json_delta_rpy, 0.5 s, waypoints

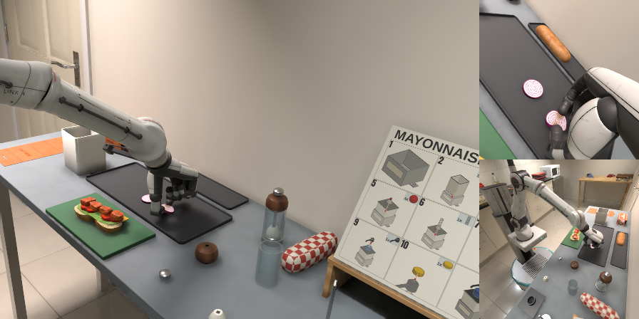R 672 213 12, 0 -1 -100, 85 53 0, 12, tips 24 42 155, 25 89 157, 9 62 100, -14 58 89, -30 56 81. Base. Camera 176 -710 632, 57 72 -40, 80 -59 8

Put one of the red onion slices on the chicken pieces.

{"arm": {"position": {"x": -56.3, "y": -1.4, "z": 56.5}, "rotation": {"roll": 0.1, "pitch": 0.0, "yaw": -3.7}, "grip": 0.07, "thumb": {"thumb_x": 0.1, "thumb_y": 2.6, "thumb_z": -1.2}, "index": {"index_x": 0.3, "index_y": -2.5, "index_z": -1.0}, "middle": {"middle_x": 0.0, "middle_y": 0.1, "middle_z": -0.1}, "ring": {"ring_x": -0.1, "ring_y": 0.0, "ring_z": -0.5}, "little": {"little_x": 0.0, "little_y": 0.2, "little_z": -0.7}}, "base": {"forward": 0.0, "left": 0.1, "turn_left": 0.0}}
